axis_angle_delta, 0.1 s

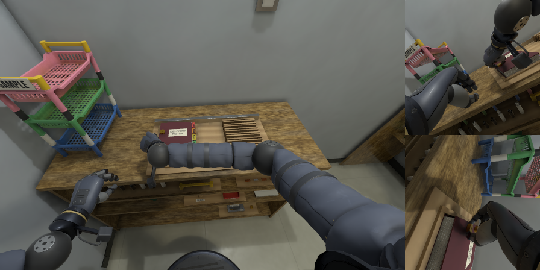R 579 114 59, 62 -31 -72, 46 89 0, 10, tips 12 28 124, 16 60 124, 6 45 63, -10 42 56, -22 41 51. L 406 248 102, 55 -14 -82, -83 4 -56, 8, tips 15 -35 124, 21 -58 126, 4 -58 125, -12 -59 122, -28 -61 109. Base. Head -8 48. Camera 128 -10 613, 66 -9 -75, -13 -99 0

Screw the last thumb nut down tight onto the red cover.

right position: 0.0 -0.1 0.1; rotation: -0.03 0.00 -1.00 10.5; gripper: 0.0; thumb: 0.6 3.0 -1.1; index: 0.5 -2.6 -1.2; middle: 0.0 0.0 0.0; ring: 0.0 0.0 0.0; little: 0.1 -0.1 0.0
left position: 0.0 0.0 0.0; thumb: 0.0 0.0 0.0; index: 0.0 0.1 -0.1; middle: 0.0 0.0 0.0; ring: 0.0 -0.1 0.0; little: 0.0 0.0 0.0
base: 0.0 0.0 0.0
head: 0.1 -0.1
